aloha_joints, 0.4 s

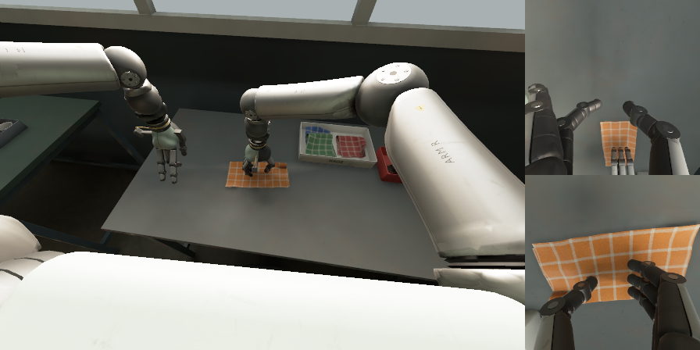R joints 96 -4 -115 74 -67 13 77, 539 59 861, 0 0 -100, -4 100 0, 44, tips 0 -32 145, 23 30 147, 0 30 147, -23 30 147. L joints 122 53 -130 109 -71 12 -41, 501 334 954, 1 0 -100, 100 -4 1, 30, tips 0 25 145, 23 -95 136, 0 -23 147, -23 -102 129. Torso joints 729. Base. Head 5 56. Camera 126 8 1443, 55 5 -83, 9 -100 0
[2.124, 0.926, -2.266, 1.901, -1.233, 0.218, -0.713, 0.24, 0.000, 0.025, 0.145, 0.023, -0.095, 0.136, 0.000, -0.023, 0.147, -0.023, -0.102, 0.129, 1.684, -0.067, -2.000, 1.292, -1.174, 0.219, 1.338, 0.35, 0.000, -0.032, 0.145, 0.023, 0.030, 0.147, 0.000, 0.030, 0.147, -0.023, 0.030, 0.147, 0.729, 0.000, 0.000, 0.000, 0.086, 0.978]

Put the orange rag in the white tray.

[2.123, 0.926, -2.266, 1.901, -1.233, 0.218, -0.713, 0.24, 0.000, 0.025, 0.145, 0.023, -0.100, 0.132, 0.000, -0.023, 0.147, -0.023, -0.103, 0.129, 1.670, -0.069, -2.006, 1.283, -1.167, 0.211, 1.336, 0.35, 0.000, -0.032, 0.145, 0.023, 0.030, 0.147, 0.000, 0.030, 0.147, -0.023, 0.030, 0.147, 0.729, 0.000, 0.000, 0.000, 0.086, 0.978]
